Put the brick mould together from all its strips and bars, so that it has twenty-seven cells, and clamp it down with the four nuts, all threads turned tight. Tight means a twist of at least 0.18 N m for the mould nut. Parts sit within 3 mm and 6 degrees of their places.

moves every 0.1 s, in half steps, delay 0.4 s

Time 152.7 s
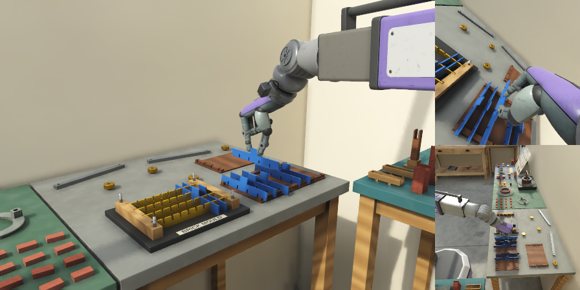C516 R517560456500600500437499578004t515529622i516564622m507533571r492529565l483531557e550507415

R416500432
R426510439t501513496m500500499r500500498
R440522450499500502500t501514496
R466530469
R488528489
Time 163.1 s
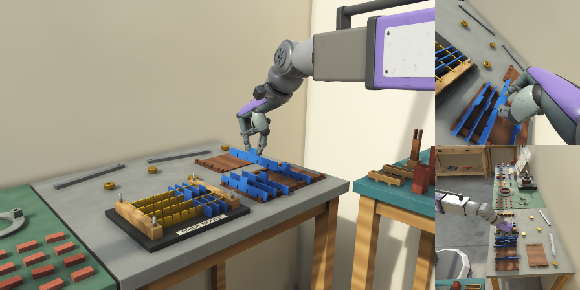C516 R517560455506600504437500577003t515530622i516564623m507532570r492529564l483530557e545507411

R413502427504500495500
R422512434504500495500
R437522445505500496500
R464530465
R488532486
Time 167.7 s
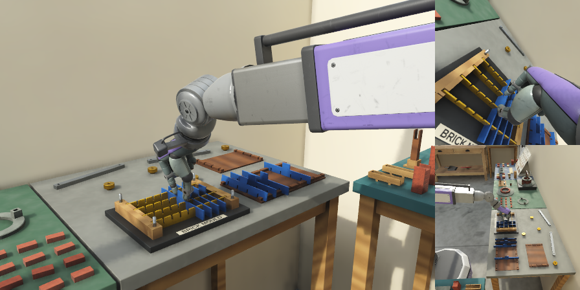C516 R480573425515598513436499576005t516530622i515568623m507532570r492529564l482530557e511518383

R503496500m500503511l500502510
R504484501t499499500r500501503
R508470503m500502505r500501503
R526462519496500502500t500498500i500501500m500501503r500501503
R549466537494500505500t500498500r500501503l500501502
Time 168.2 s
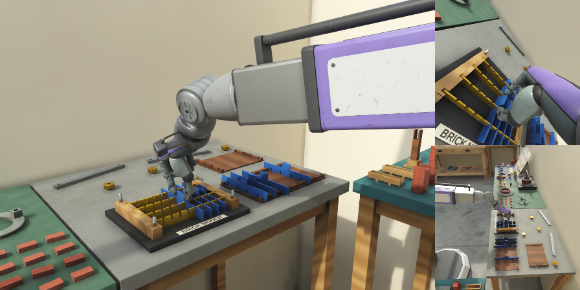C516 R480573425515598513436499576013t516525622i516572623m507534576r492529570l482530562e511518383

R572476554493500510500m499501502l500501502
R581488561492500511500m499500502r500500502l500501502
R586496565490502510500
R586498565490502510500m500500501
R583500563492502511500
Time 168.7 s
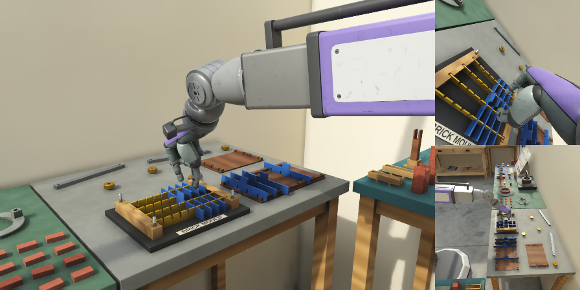C516 R485566429514598511436500576016t515523622i516572623m507536585r492531576l482532569e516513387

R575502557493502510500
R556506542495500506500
R532510524498500503500
R516510512499500502500
R508506503
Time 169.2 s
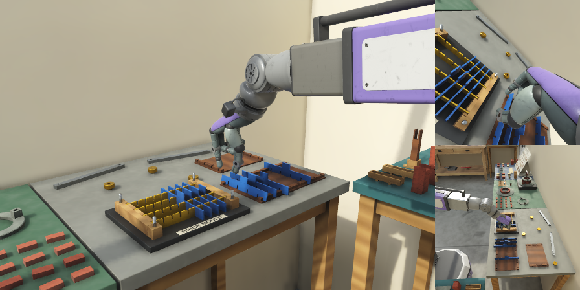C516 R506565445504600503436500577017t515522622i516573623m506536587r492531578l481532570e537512403

hold
hold
hold
hold
R502516501t500501500i499499500
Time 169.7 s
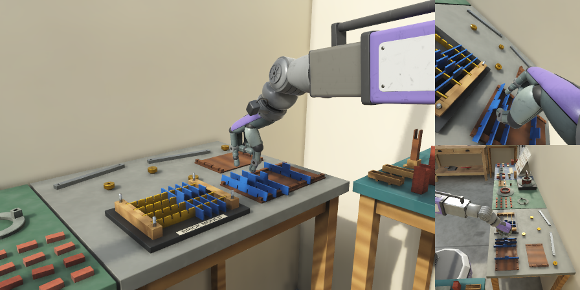C516 R514567451500600500436500577017t515522622i516573623m506536587r492531578l481532570e545514410

R502532501t500505500i499495500
R503536500i500494500
R501528498t500505500i501493500
R501516498500502500500t500505500i501494500
Rt500504500
Rt500501500i500498500
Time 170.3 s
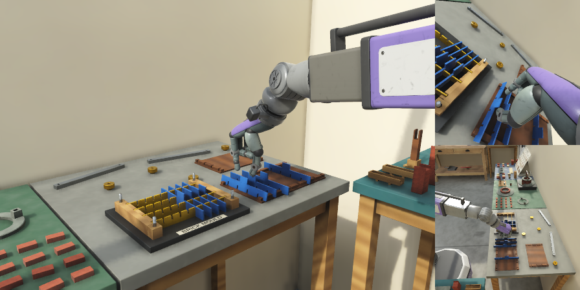C516 R514571452500600500436500577015t515524622i515571623m506536587r492531578l481532570e545517410

Rt500505498i500494499m500499498r500499498l501500499
Rt501507497i501492498m500498496r500499496l502499496
Rt501508497i501491498m500498496
Rt501508498m501498496r500499496l502499496
Rm501498496r500499496l501499496
R503496500t501510497i502491498m500499496r500499496l501499496
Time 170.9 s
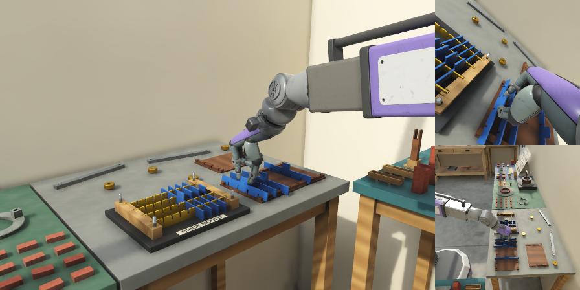C516 R514575451500600500437500578006t515529622i515564622m506536586r492531577l482532570e545520410

R503482500t501514496i502487497m500499496r500499496l501499496
R500466500i502486497m500499496r500499496l501500496
R500446500m500499496r500499496
R501434498m500499496r500499496l500500498
R503442500m500499496r500500496l500500498
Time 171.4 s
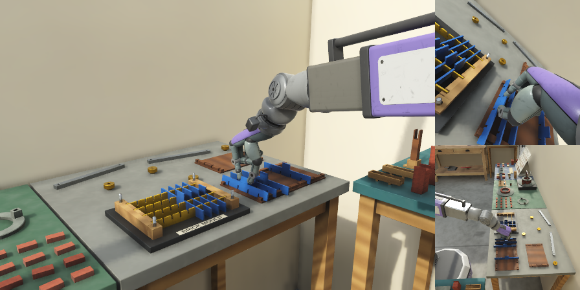C516 R514575451500600500437500578004t515529622i516563622m507533580r492530572l483531563e545520410

R503460500t502513496i502489497m500500496
R501478498t501512497i501491498r500500497l500501499
R501490498t502510497i501492498m500501498r499500497
Rt502514495i502488497m500500498
Ri502486497
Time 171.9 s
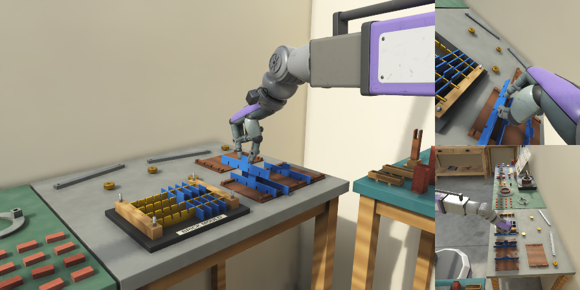C516 R514561452500600500437500578003t515529622i516562622m507532573r492528566l483530558e545509410

Rm500500499
Rt501513496
R500498497
R487498488501500498500
R471498476502500497500i502489497
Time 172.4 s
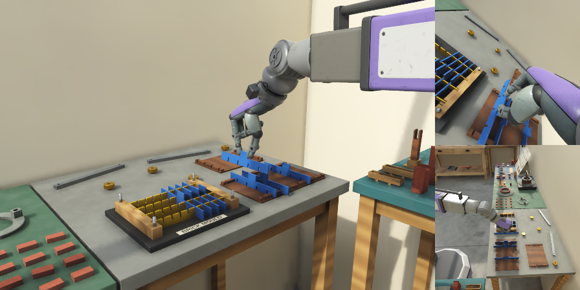C516 R514560451500600500437500578003t515530622i516564622m507532570r492528565l483531557e545507410

R449498459506500495500t501513496i501490498
R429498444508500493500t501512497i501491498
R415498433509500492500t502514496i502488497
R412498431509500492500i502487497
R411498428509500492500
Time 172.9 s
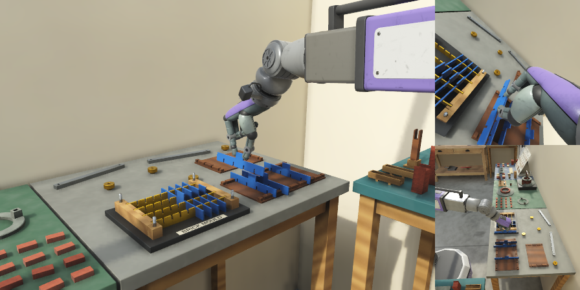C516 R510560448502600501437500578004t515529622i516563622m507532570r492528564l483531557e542507407

R415500431509500492500
R423510439509498492500
R436522449508498493500t501513496i502488497
R463530469
R488530489t501512496i501489497
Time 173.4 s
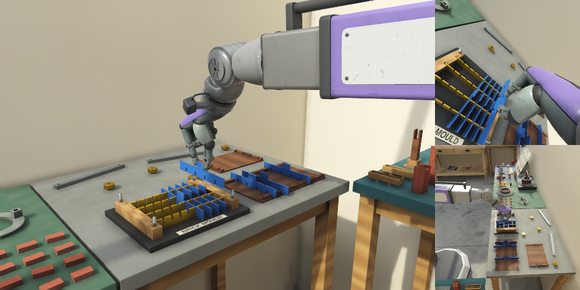C516 R487560432510599509437499578003t515529622i516563622m507532570r492528564l483531557e522507391

R501520498t501514496i501487497
R503508500
R503502500i502486497
hold
Rt501512496i501490498
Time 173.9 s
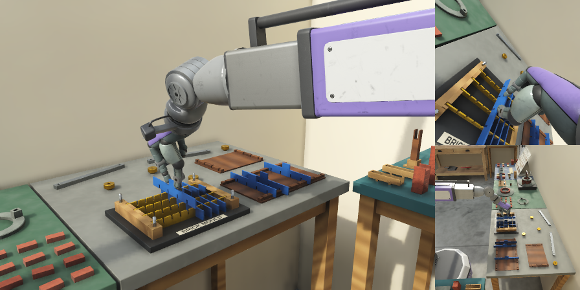C516 R476566423514598514437498577004t515529622i516563622m507532570r492528564l483531557e508513381

Rt501510497i501492499
R503498500500502500500t501508498i501495499m500500501r500501499l501500501
R500498500498502499500t501507498i501496499m500500503r500501500l501500503
R500502500m500500504r500501501l501500504
R502508501498500499500t501508498i500495499
R503512500t501511496i501492498l501500502
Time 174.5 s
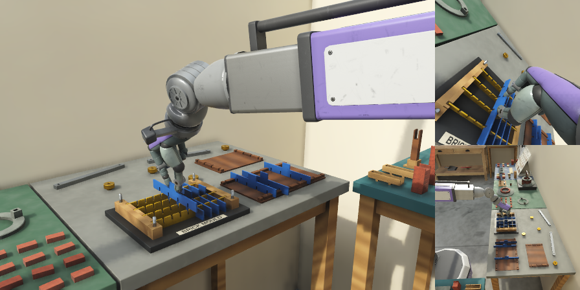C516 R476567423514598513437499577004t515528622i516562622m507532570r492528564l483531557e509514381

R503512500t501513496i501490498m500500499r500500497l501500500
R503510500t502514495i502487497m500500497l501500499
R503508500i502486497r500500496
R503508500l500500499
R503510500m500500498
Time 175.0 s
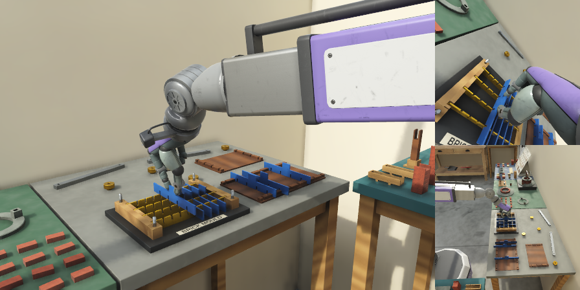C516 R476569423515598512437500578004t515529622i516564622m507532574r492529567l483531559e508515381

R503510500
R503506500
hold
hold
hold
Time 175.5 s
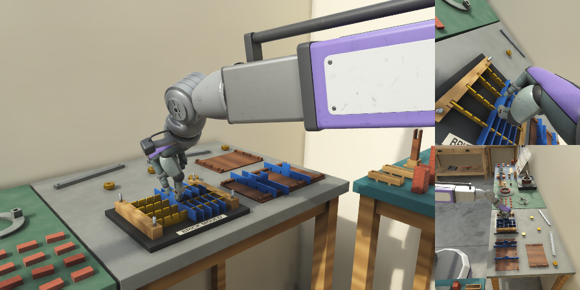C516 R476572423515598512437500578004t516529622i516562622m507532571r492529564l483531557e508517381

hold
Rt500507498i501494499r500500499
R502496501t500501500i500501500r500500501
Rt500499500r499500500
Rr500500499
Rt500499500i500501500r500500499
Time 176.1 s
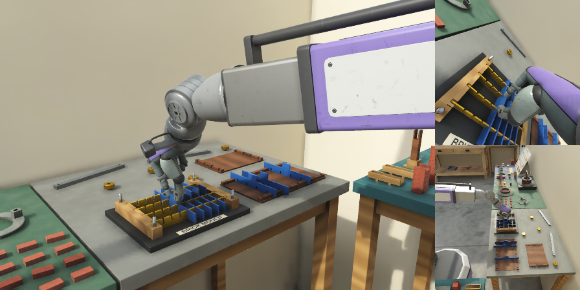C516 R476573423515598512437500578004t516528622i516562622m507533570r492529564l483531557e508518381

hold
Rt500495500i499505501m500500501r500500501l500500501
Rt500495500i499508501m500500503r500500505l500500502
Ri500506500m500502511r499501509l500500509
Rt500499500i500503500m500501507r499501508l500501507
Rt500501500m499503510r499502508l500501507
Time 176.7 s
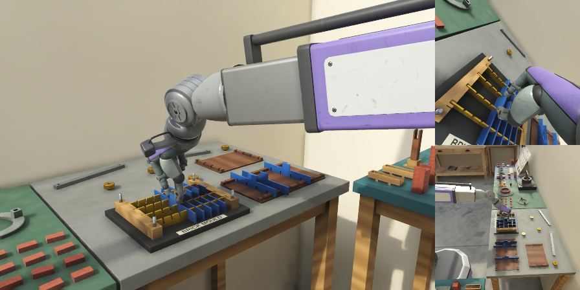C516 R476572423515598512437500578007t515526622i516564623m507533570r492529564l483531557e508518381

R503492500t500502500m499502507r500501503l500500502
R504478501m499502507r500501503l500501506
R516466509t500499500i500502500m500501503
R540462527498500503500m500501502l500501502
R561468546495500506500l500501502
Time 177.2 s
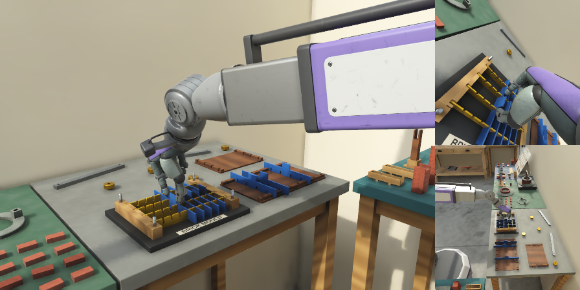C516 R476572423515598512437500578016t515522622i515571623m507534579r492530574l482531565e508518381

R578482559494500508500
R585494564493500510500
R588498566493500510500l500500501
R588500566494500508500
R586500565494500508500
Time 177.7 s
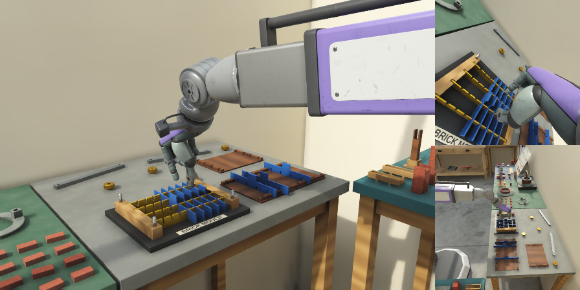C516 R481566427514598511437500578017t515522622i515573623m506536586r492531578l482532569e514512386

R586500562492500507500
R579500557492500507500
R565502549495500506500
R543508533496500505500
R524510515
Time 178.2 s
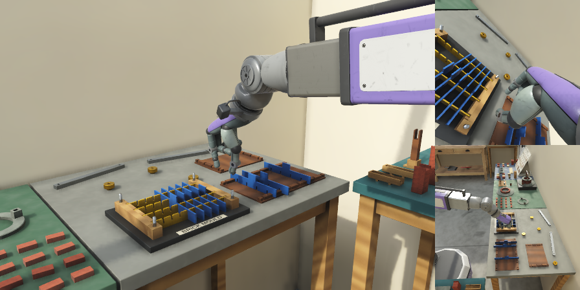C516 R504565445505600504437500578018t515522622i515573623m506537587r492531578l482532570e536512402

R511508506
hold
hold
hold
R503498500
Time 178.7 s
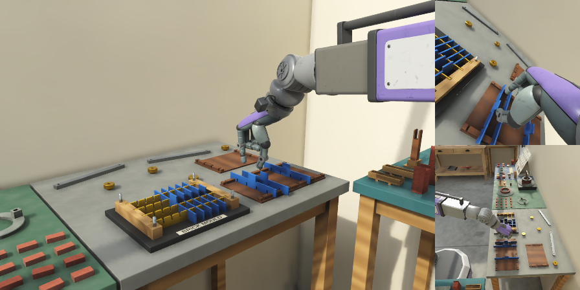C516 R518567455500600499437500577018t515522622i515573623m506537587r492531578l482532570e549513414

Rt500501500
R501512498t500505500i500496500
R501528498t500508500i500493500
R500534500502500501500t500505500i500495500
R502530501t500504500i500495500
R501518498t499504500i500496499
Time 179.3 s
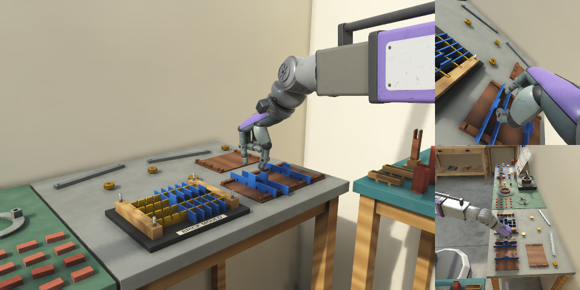C516 R519567456500600500437501577018t515522622i515573623m506537587r492531578l482532570e549514414

R501506498t500504499i500495499
Rt501507498i501492499m500498496r500499496l501499497
hold
Rm500498496r500499496l502499496
Rm500498496r500499496l502500496
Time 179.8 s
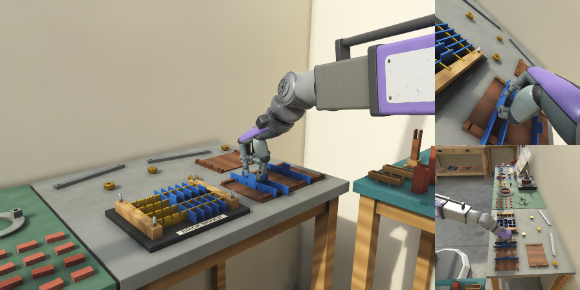C516 R519575456500600500437500577007t515529622i515566623m506537587r492531578l482532570e549520414

Ri501494499m501498496r500499496l502500496
Rm501499496r500499496l501499496
R503498500t501508497m500499496r500499496l500500497
R503486500t501513496i502489498m500499496r500499496l500500497
R501470498i502488497m500499496r500499496l500500497
